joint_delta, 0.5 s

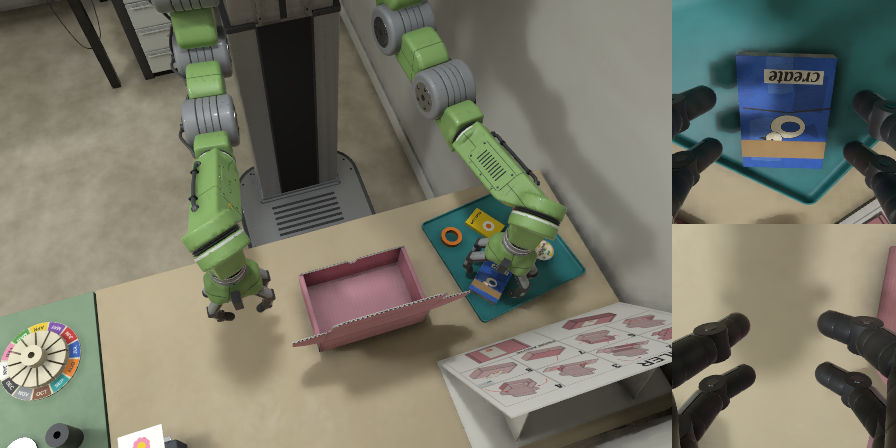R joints 6 4 72 39 117 151 22, 557 -246 919, 0 0 -100, 1 100 0, 40, tips 19 -28 147, 18 28 147, -18 28 147, -18 -27 146. L joints 8 20 50 26 140 119 -8, 612 270 818, -1 0 -100, 77 64 -1, 81, tips 19 48 146, 18 -49 147, -18 -49 146, -18 49 146. Torso joints 669. Base. Camera 925 -188 1826, -46 15 -88, 30 95 1

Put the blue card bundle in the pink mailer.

R500500500499500500500499t500500500i500500500m500500500r500499500 L498505463510522460524499t500500500i500500500m500500500r500500500 B500500500
